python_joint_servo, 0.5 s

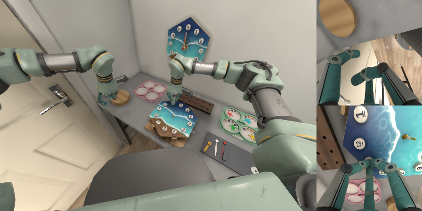R joints 88 34 -94 93 -124 103 108, 530 -169 80, 0 0 -100, -17 99 0, 1, tips 0 -8 147, 9 3 147, -6 4 147. L joints 104 31 -105 101 -121 105 -85, 519 177 151, 10 16 -98, -49 -85 -19, 46, tips 0 -29 102, 28 -16 147, -28 -16 147. Torso joints 379. Base. Camera 101 -11 560, 65 -10 -76, -15 -99 0
right.servo_j([1.545, 0.586, -1.643, 1.625, -2.158, 1.789, 1.882])
right.gripper.move(0.001)
right.move_thumb(0.000, -0.008, 0.147)
right.move_index(0.009, 0.003, 0.147)
right.move_middle(-0.006, 0.004, 0.147)
left.servo_j([1.822, 0.541, -1.841, 1.765, -2.119, 1.829, -1.477])
left.gripper.move(0.046)
left.move_thumb(0.000, -0.029, 0.102)
left.move_index(0.028, -0.016, 0.147)
left.move_middle(-0.028, -0.016, 0.147)
torso.move(0.379)
base.move(0.000, 0.000, 0.000)

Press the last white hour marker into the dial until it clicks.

right.servo_j([1.568, 0.481, -1.657, 1.613, -2.138, 1.790, 1.974])
right.move_index(0.008, 0.004, 0.147)
left.servo_j([1.828, 0.543, -1.839, 1.774, -2.119, 1.833, -1.473])
left.move_thumb(0.000, -0.028, 0.102)
left.move_index(0.027, -0.016, 0.147)
left.move_middle(-0.028, -0.017, 0.147)
torso.move(0.378)
